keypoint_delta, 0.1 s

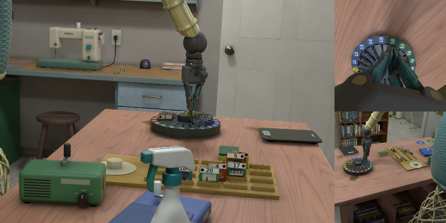R 108 390 1921, 0 100 0, -99 0 -17, 2. Base. Camera 1271, 1 21 98, 100 -4 0

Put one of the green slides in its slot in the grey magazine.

R500504500496501499505501501
